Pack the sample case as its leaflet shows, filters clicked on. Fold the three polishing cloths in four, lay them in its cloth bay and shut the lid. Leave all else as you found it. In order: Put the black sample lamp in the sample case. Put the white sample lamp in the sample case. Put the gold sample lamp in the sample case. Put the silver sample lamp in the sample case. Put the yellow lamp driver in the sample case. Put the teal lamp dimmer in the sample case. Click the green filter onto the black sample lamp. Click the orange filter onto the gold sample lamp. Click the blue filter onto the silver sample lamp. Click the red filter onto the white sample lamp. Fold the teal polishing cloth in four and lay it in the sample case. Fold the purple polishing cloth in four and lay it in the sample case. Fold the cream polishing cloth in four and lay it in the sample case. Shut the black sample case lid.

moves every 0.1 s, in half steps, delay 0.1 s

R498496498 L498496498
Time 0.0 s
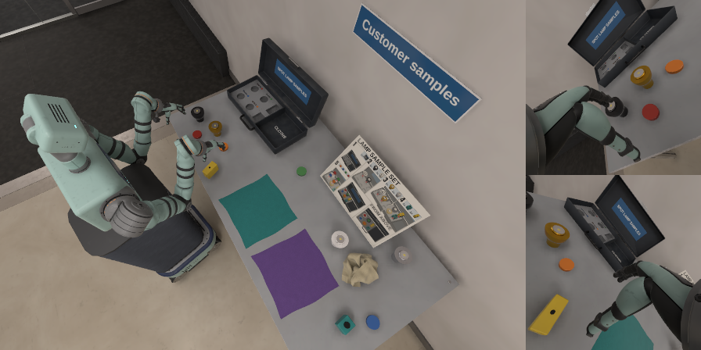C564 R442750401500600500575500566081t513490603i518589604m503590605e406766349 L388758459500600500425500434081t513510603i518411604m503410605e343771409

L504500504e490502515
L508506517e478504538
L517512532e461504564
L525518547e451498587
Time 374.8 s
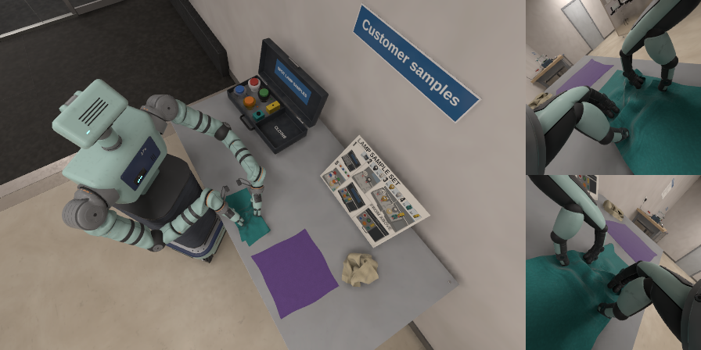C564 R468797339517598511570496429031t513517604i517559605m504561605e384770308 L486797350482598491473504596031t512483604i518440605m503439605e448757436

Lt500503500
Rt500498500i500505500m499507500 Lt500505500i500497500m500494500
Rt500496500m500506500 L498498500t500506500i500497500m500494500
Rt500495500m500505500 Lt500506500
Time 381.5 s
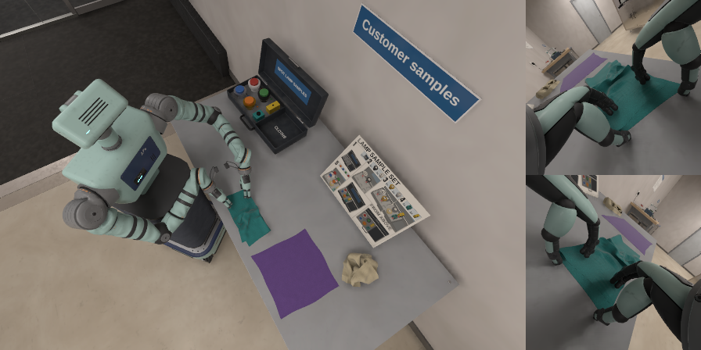C564 R452798363518598510563496422052t513507604i517572605m504572605e389768315 L473798373483598489463504593041t513487604i518434605m504433605e435758461

Rt500509500i500494500m500497500 Lt500492500i500505500m500503500
Rt500514499i500491500m500495500 L498502498500500500500t500499500i500501500m500500501
Rt501516498i500490499m500493499 L498502496t500494500i500503500m500502500
Rt501515497i500490499m500491499 Lt500488498i500507499m500505499
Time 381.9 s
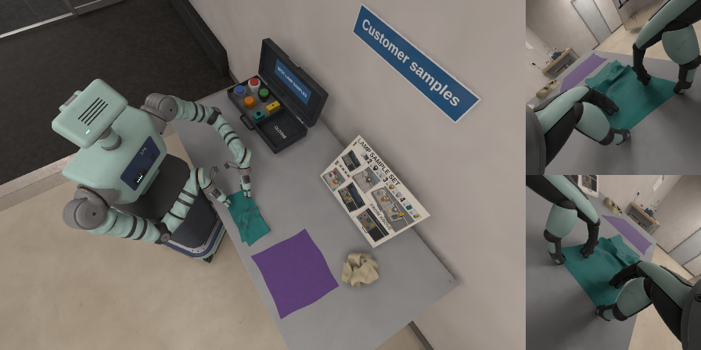C564 R452798363518598510563496422035t513519604i517563605m504569605e389768315 L473798373483598489463504593037t513485604i518437605m504435605e435758461

Rt499492501i500505501m500498501 Lt501483497i500511498m500506499
Ri500508501 L498500498t499500500i500498500m500501500
R498500500 Lm500500501
R498502500t500492500m499503501 Lt499510502
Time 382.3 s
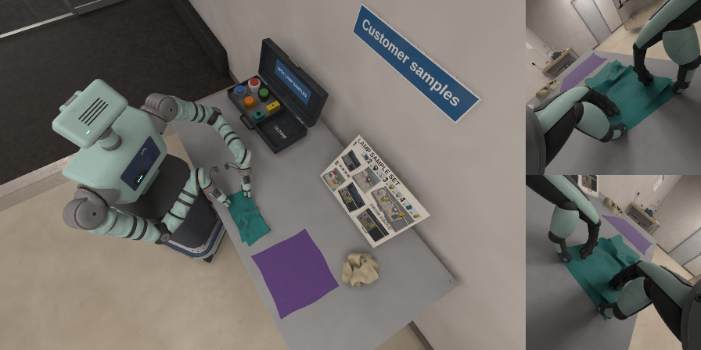C564 R452798363518598510563496422037t513516604i517567606m504565605e389768315 L474798373483598489463504593027t513478604i518440605m504438604e435758461

R498502500t500493500 Lt500507501m499499502
Rt500492500m499504501 L496502502t500507500
Rt500499500m500502501 Lt500505500i500501500m499500501
Rt500503500i500499500m500500501 L498502500m500500501
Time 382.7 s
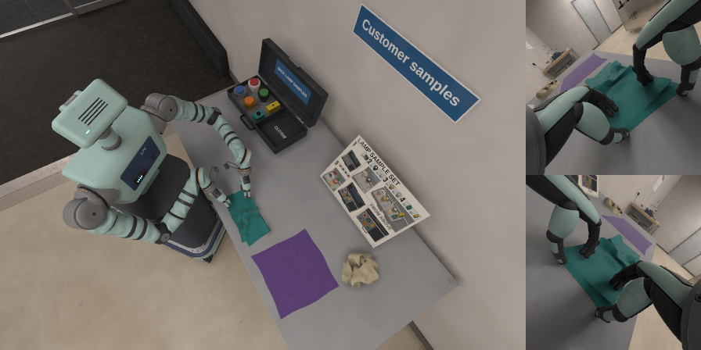C564 R452798363518598510563496422044t513510604i517568605m503566605e389767315 L473798373484598489463505593035t513485604i518437605m503437605e435758461

Rt500510499i500495499m500498500 L498502498t500499500m500501501
Rt501515498i500491499m500496500 Lt500498500
Rt501517497i500490498m500494499 Lt500499500
Ri500492499m500494500 L498502500t500499500m500501500
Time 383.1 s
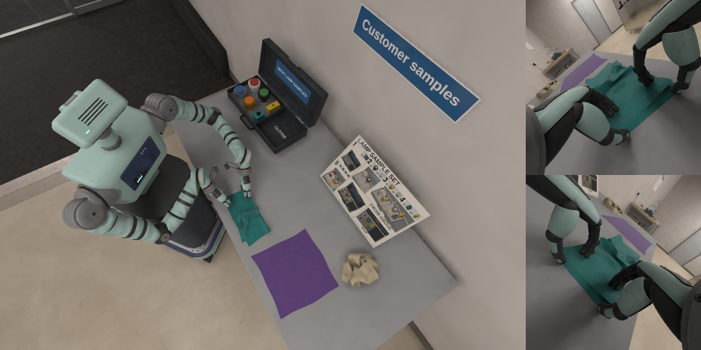C564 R452798363518598509563496422026t514523603i517560604m504564604e389767315 L474798372484598489463505593033t513484604i518438605m503439605e435758461

Rt499492502i500503501m500499501 Lt500495500i500504500m500502500
L498500500t500498500i500502500m500501500
Lt500496500i500502500m500502500
R498502500 L498502500t501490498i500506499m500505499
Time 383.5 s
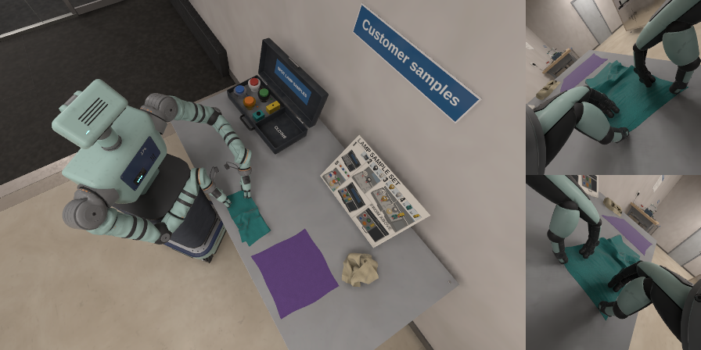C564 R452798363518598509563496422031t513519604i517562605m504562605e389767315 L474798372483598489463505593029t513481604i518440605m503439605e435758461

Rt500497500i500499500 Lt501484496i500510497m500507498
Rt500498500m500499501 Lm500507499
R498502500t500499500i500499500m500501501 L498500500t500490497i500507498m500506499
Ri500499500m500499501 L498500498
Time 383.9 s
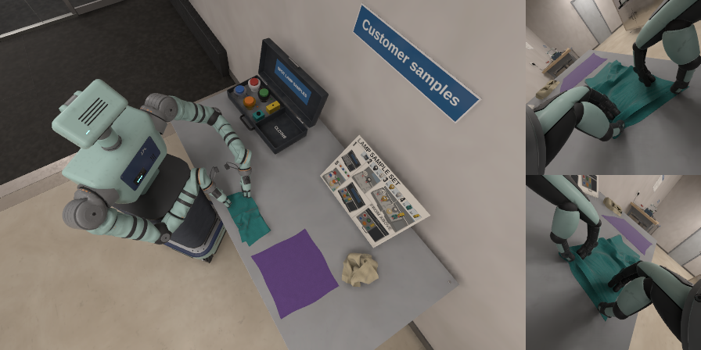C564 R452798363518598510563496422031t513519604i517562605m504562605e389767315 L474798372483598489463504593006t514467601i518450602m504446604e435758461

Rt500506499i500496499m500499500 Lm500504500
R498502498t501512498i500492499m500497500 L498500498t500500501i500500501
Rt501516496i500490498m500495499 Lt500504502i500498501m500501501
R498502500i500492498 L496502500t500505502i500498501
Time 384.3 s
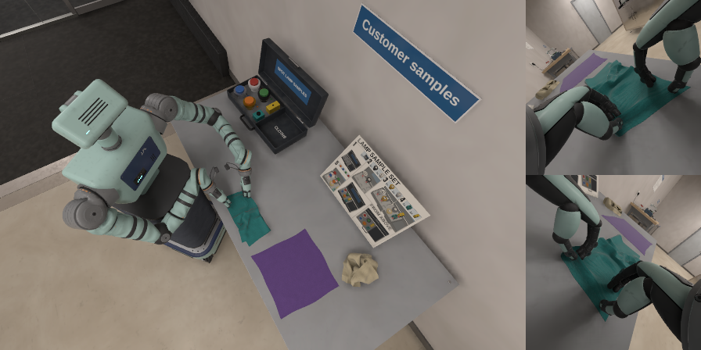C564 R453798363518598509563496422017t514528603i517555604m504561604e389767315 L474798372483598489463504593003t514466601i518451603m504449603e435758460

Rt500508498i500494499m500494500 Lt500505502i500498501
Rt500500501i500499500m500497500 Lt499504502m500499502
Rt499496502i500502501m500498501 Lt499504501i500498501
Rt500500501i500499500m500497500
Rt500499501i500500501 L498502500t500503501i500498501m500498502
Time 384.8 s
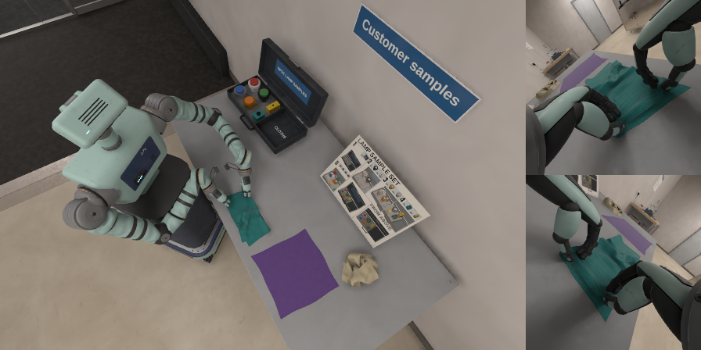C564 R453798363518598510563496422009t513532602i517551604m504557604e389767315 L474798372484598489463505593010t513472603i518448604m504449604e435758460

R498502500t500505499i500496500m500496500 Lt500503501i500498501
Rt501507498i500495499m500495500 L498500498
Rt501508497i500494498m500494500 Lt500499500i500501500m500498501
R498502500t501507497i500494498 L498502498t500493498i500506498m500500501
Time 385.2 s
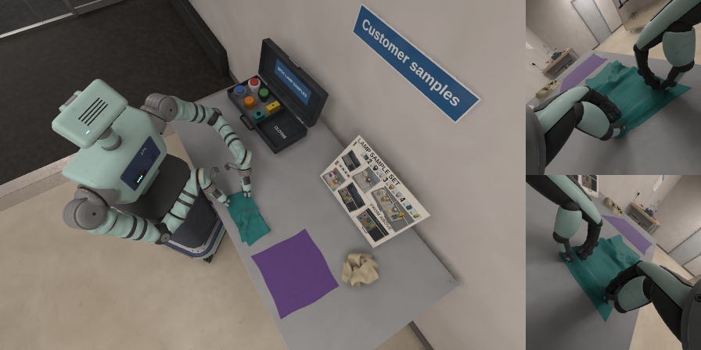C564 R453798363518598510563496422002t514537601i518548604m504553604e389767315 L474798372483598489463504593012t513473604i518447605m504450604e435758460

Rm500496500 Lt501487496i499509497m500502500
Lt501486495i499509497
Rt500506498m500497500 L498500498m500502500
Ri499494498 L498500498m500502500
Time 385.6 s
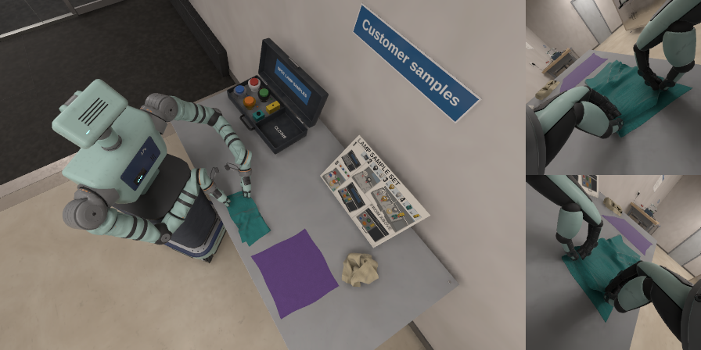C564 R453798363518598510563496422000t514537601i518548604m504551603e390767315 L474798371483598489463504593000t513465602i517453603m504452603e436759460

Rt500507498 L498500496
R498502500i499493498 Lt501492498
Rm500497500 Li500505498m500501500
Rt501507497i500492497 L498500498t501492497i500506498m500501500
Lt501491497m500502500
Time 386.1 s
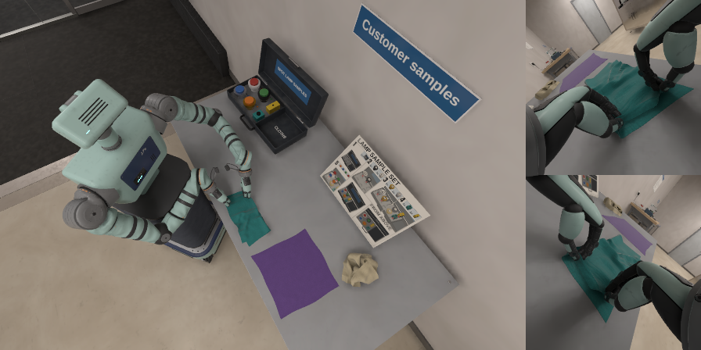C564 R453798363518598510563496422000t513537602i517548604m504549603e390767315 L474798371483598489463504593000t514464602i517452604m504453603e436759459

Rt501508497i500491497
Li500507498
Lm500502500
Rm500497500
R496502500 Li500508497
Rt501509497 Lt501490496m500502500
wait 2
Rt501509496i499491497m500497499
R498500500 L498498500
R498496500 L498494500
R496492500e506496499 L498490500
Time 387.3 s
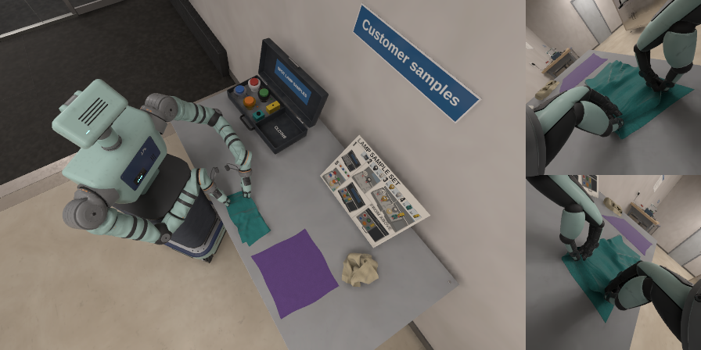C564 R453798363518598510563496422000t513538602i518547605m504548604e390767315 L474798371483598489463504593000t514464603i518453604m504454604e436758459

R494492501t501504498i500494498m499499500e508494497 L498490502t500494498i499505499m500499500
R491494505t500496501i500500499m499502501e508494499 L495492506t499503500i499499500m500496501
R491496507t500486502i500509500m500508501e508496501 L493494509t499512502i499492501m500490502
R491496507t500490502i500505501m500504501e508496503 L493496509t499509502i500495501m500495502
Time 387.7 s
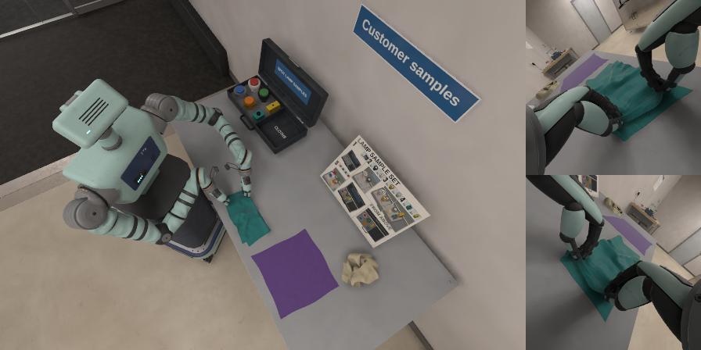C564 R452797364518598510563496422000t513536603i518547604m503548604e391766314 L474797372483598489463504593000t513466603i518453604m504452604e436758461

R491494505t500487501i500509501m500507501e508496501 L495496508t499512502i500491501m500492501
R494492503t500495500i500503500m500502500e508494501 L495492506t500504500i500497500m500498500
R496490502t500492500i500507500m500507500e508494499 L496490502t500507500i500493500m500493500
R496488500t500498500i500502500m500502500e508494499 L496488500t500501500i500499500m500499500
